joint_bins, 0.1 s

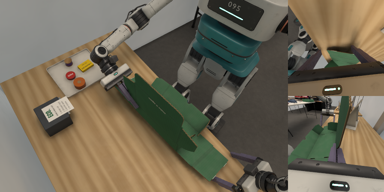R joints 40 27 -26 68 100 -78 -71, 562 -96 119, 8 90 -42, 99 -13 -7, 3. L joints 79 53 -110 57 -37 71 69, 495 317 24, -8 -64 -77, 99 -12 0, 128. Torso joints 363. Base. Camera 925 218 947, -42 -33 -85, -66 75 4

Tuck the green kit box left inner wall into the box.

128 128 125 125 131 130 124 1 133 136 127 141 125 126 134 254 128 128 128 128
